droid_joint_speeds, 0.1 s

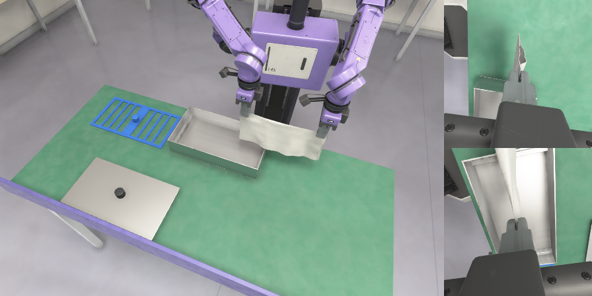R joints 157 22 39 103 -6 -88 -13, 452 -127 251, 0 1 -100, 99 -16 0, 2. L joints 164 -8 13 93 27 -82 118, 493 128 252, 0 1 -100, 99 -15 0, 2. Torso joints 706. Base. Camera 1104 -80 923, -58 -12 -81, -20 98 1

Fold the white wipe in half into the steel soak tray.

[0.20, 0.91, -0.06, 0.47, -0.43, -0.41, 0.26, 1.00, -0.01, 0.08, 0.68, 0.00, -0.31, 0.02, 0.73, 1.00, 0.001, 0.000, 0.000, 0.00]
